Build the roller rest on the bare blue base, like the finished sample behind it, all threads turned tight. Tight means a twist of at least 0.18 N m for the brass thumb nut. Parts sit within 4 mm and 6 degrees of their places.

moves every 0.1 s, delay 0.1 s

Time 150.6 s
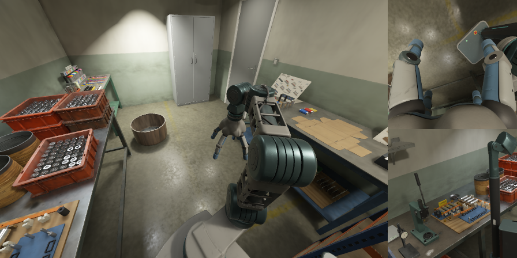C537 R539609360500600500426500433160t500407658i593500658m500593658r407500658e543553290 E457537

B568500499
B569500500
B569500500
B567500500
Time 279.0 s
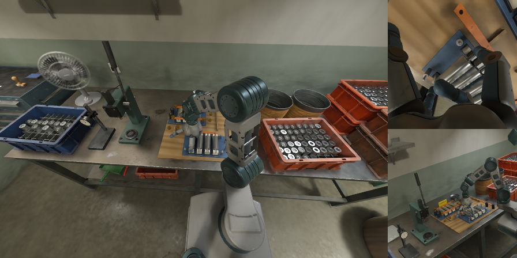C551 R496662362500600500600500492084t500374635i575500661m500476599r425500660e528552316 E504550

R500505499
R500505500
R501507500
R501508500
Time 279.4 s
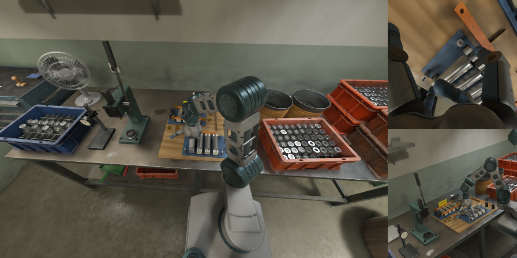C551 R496664362500600501600500492084t500374635i575500661m500476599r425500660e527552317 E504550

R500505499
hold
R500499500
hold
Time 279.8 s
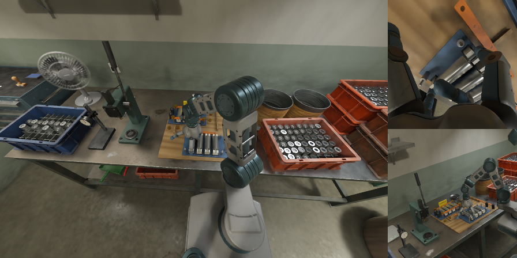C551 R496666362500600501600500492084t500374635i575500661m500476599r425500660e527553318 E504550

Ri506500500r494500500
Ri505500500r495500500
hold
R500501500i507500499r493500499
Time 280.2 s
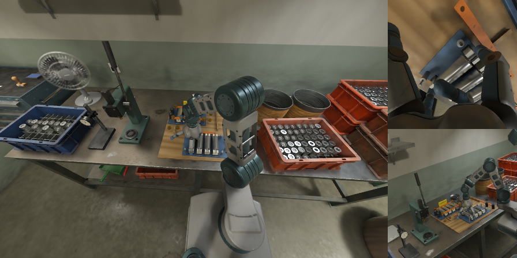C551 R496666362500600501600500492084t500374635i578500661m500476599r421500661e527553318 E504550

R500501500i506500498r494500498e502502502
Re503501501
Ri503500498r498500498
Ri501500498
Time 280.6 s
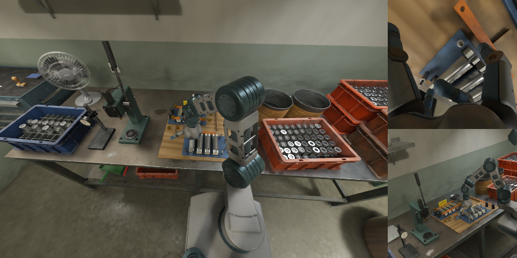C551 R496666362500600501600500492084t500374635i584500659m500476599r415500659e527553318 E504550

hold
hold
hold
R500491500
R500481500
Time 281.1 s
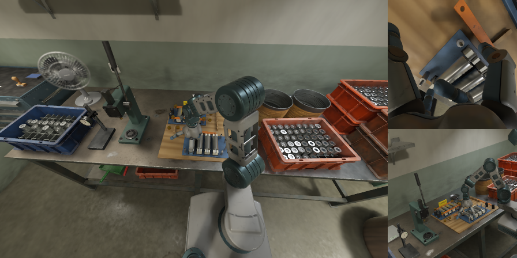C551 R496666362500600501600500492084t500374635i585500658m500476599r415500658e528553318 E504550

R500474500
R500474500
R500483500
hold
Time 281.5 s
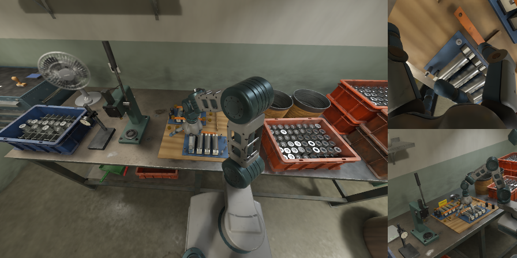C551 R496656362500600501600501492084t500374635i585500658m500476599r415500658e531550313 E504550

hold
R500500500
R500499500500499500500t500522516i494500500m500512530r504500499
R499493504500490500500t500545522i488500500m500547559r510500499
